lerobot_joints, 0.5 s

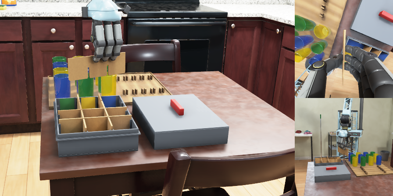R joints -18 37 -11 102 7 41 52, 732 99 964, 4 -3 -100, 66 -75 5, 0, tips 0 -12 176, 30 9 178, 0 10 177, -30 10 178. Torso joints 534. Camera 1056 -1082 1247, -14 93 -33, 99 16 3
{"j1.pos": -17.6, "j2.pos": 36.5, "j3.pos": -11.3, "j4.pos": 101.7, "j5.pos": 7.0, "j6.pos": 40.8, "j7.pos": 52.1, "grip.pos": 0, "thumb_x.pos": 0.0, "thumb_y.pos": -11.7, "thumb_z.pos": 175.5, "index_x.pos": 30.3, "index_y.pos": 9.3, "index_z.pos": 178.1, "middle_x.pos": 0.0, "middle_y.pos": 10.1, "middle_z.pos": 177.5, "ring_x.pos": -30.3, "ring_y.pos": 10.5, "ring_z.pos": 177.6, "t1.pos": 533.8}

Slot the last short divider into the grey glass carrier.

{"j1.pos": -15.5, "j2.pos": 38.6, "j3.pos": -16.7, "j4.pos": 102.9, "j5.pos": 10.3, "j6.pos": 38.5, "j7.pos": 61.3, "grip.pos": 0, "thumb_x.pos": 0.0, "thumb_y.pos": 7.0, "thumb_z.pos": 166.2, "index_x.pos": 30.3, "index_y.pos": -2.2, "index_z.pos": 173.4, "middle_x.pos": 0.0, "middle_y.pos": 1.2, "middle_z.pos": 173.4, "ring_x.pos": -30.3, "ring_y.pos": 1.7, "ring_z.pos": 173.8, "t1.pos": 533.8}
